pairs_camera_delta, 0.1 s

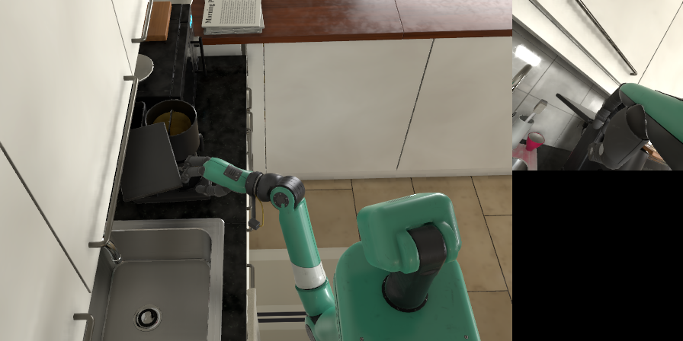R -162 32 1430, -64 19 74, -64 -67 -38, 28, tips 21 34 153, 29 81 154, 6 83 155. Camera 2366, -3 -62 -78

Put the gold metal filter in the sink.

position x=+3 y=-11 z=+2 rotation rx=+0.0 ry=+0.0 rz=-0.1 grip=+1 thumb thumb_x=+0 thumb_y=+0 thumb_z=+0 index index_x=+0 index_y=+1 index_z=+0 middle middle_x=+0 middle_y=+0 middle_z=+0
